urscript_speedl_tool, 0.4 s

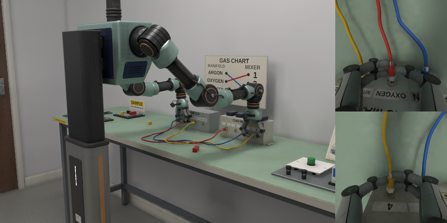R 406 439 1661, -1 100 -1, -74 0 67, 6, tips 0 -13 128, 12 10 130, -12 11 130. L 89 439 2011, 8 99 -11, -58 14 80, 7, tips 0 13 129, 12 -10 130, -12 -11 130. Base. Camera 478, 0 18 98, 100 1 0

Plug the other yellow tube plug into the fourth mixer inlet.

speedl(in_tool([-0.021, -0.004, 0.002, 0.00, 0.00, 0.00]), a=5) # right
rq_move(255) # right
set_thumb([0.000, 0.000, 0.000]) # right
set_index([0.000, 0.000, 0.000]) # right
set_middle([0.000, 0.000, 0.000]) # right
speedl(in_tool([-0.020, 0.003, 0.000, 0.00, 0.00, 0.00]), a=5) # left
rq_move(255) # left
set_thumb([0.000, 0.000, 0.000]) # left
set_index([0.000, 0.000, 0.000]) # left
set_middle([0.000, 0.000, 0.000]) # left
set_base([0.000, 0.000, 0.000])
